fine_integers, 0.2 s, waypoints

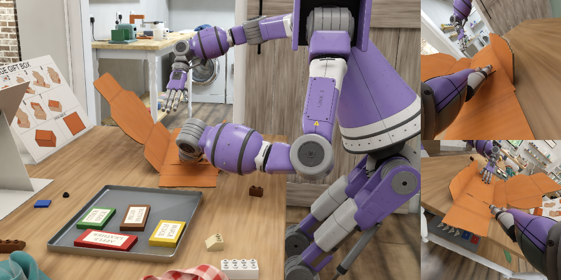R 544 -328 849, -1 -6 -100, 9 99 -6, 30, tips 56 104 75, 26 144 97, 4 153 102, -18 142 101. L 399 150 750, 6 -16 -98, -25 95 -17, 30, tips 55 -104 74, 27 -143 97, 4 -154 101, -18 -145 97. Base. Camera 164 1384 1248, 15 -95 -29, -99 -16 1
54369,-32817,84926,-1429,-31295,889,2975,5595,10373,7462,2635,14357,9655,423,15339,10215,-1759,14205,10121,39948,15002,75028,-3962,30689,-2660,3014,5537,-10371,7441,2678,-14350,9669,447,-15420,10081,-1755,-14504,9681,0,0,0

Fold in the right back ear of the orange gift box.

56654,-32001,80754,-2260,-31231,870,2983,5559,10434,7435,2629,14370,9640,442,15264,10289,-1758,14292,9935,39603,15330,73666,-3910,31089,-1310,1516,5545,-10366,7443,2689,-14185,9902,634,-12447,12369,-1768,-14476,9704,-3,2,0
